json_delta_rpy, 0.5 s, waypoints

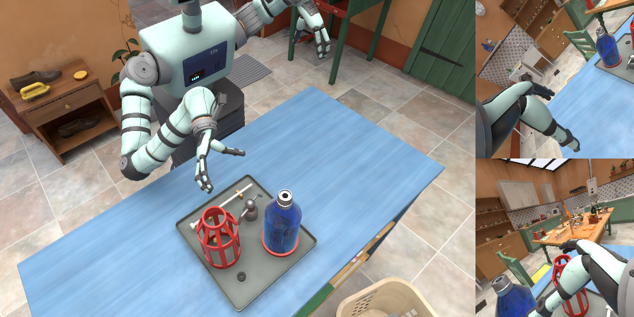R 609 -248 258, 86 23 -45, 29 -95 6, 81, tips 12 -25 95, 18 103 96, 3 104 97. L 480 131 363, 0 0 -100, -100 0 0, 81, tips 13 10 103, 18 -89 104, 3 -90 105. Base. Camera 965 -459 812, -52 35 -78, 61 79 -6

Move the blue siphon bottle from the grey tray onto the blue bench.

{"right": {"position": {"x": 60.4, "y": 49.8, "z": -74.8}, "rotation": {"roll": 4.0, "pitch": -1.5, "yaw": -8.6}, "thumb": {"thumb_x": 0.0, "thumb_y": -0.2, "thumb_z": -0.1}, "index": {"index_x": -0.1, "index_y": 0.6, "index_z": 0.2}, "middle": {"middle_x": 0.0, "middle_y": 0.3, "middle_z": -0.1}}, "left": {"position": {"x": -0.7, "y": 0.8, "z": 0.2}}}
